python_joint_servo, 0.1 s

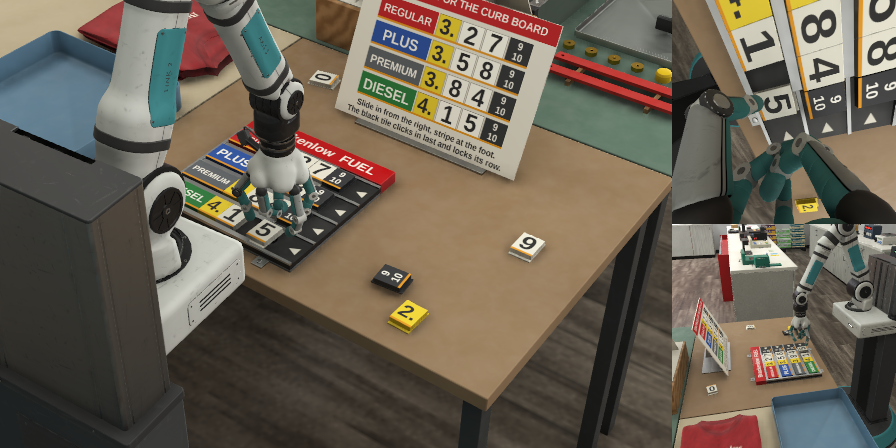R joints 1 14 140 1 27 71, 393 -4 66, -2 1 -100, 28 -96 -1, 61, tips 0 -51 146, -20 7 93, 19 26 147, -19 26 146, 13 4 121. Torso joints 665. Base. Camera -823 -895 1280, 65 42 -63, 54 -84 0
arm.servo_j([0.021, 0.250, 2.440, 0.021, 0.471, 1.242])
arm.gripper.move(0.061)
arm.move_thumb(0.000, -0.051, 0.146)
arm.move_index(-0.020, 0.007, 0.093)
arm.move_middle(0.019, 0.026, 0.147)
arm.move_ring(-0.019, 0.026, 0.146)
arm.move_little(0.013, 0.004, 0.121)
torso.move(0.665)
base.move(0.000, 0.000, 0.000)

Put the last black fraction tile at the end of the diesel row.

arm.servo_j([0.082, 0.245, 2.432, -0.004, 0.478, 0.872])
arm.gripper.move(0.060)
arm.move_thumb(0.000, -0.049, 0.146)
arm.move_index(-0.020, 0.006, 0.093)
arm.move_little(0.014, 0.005, 0.119)
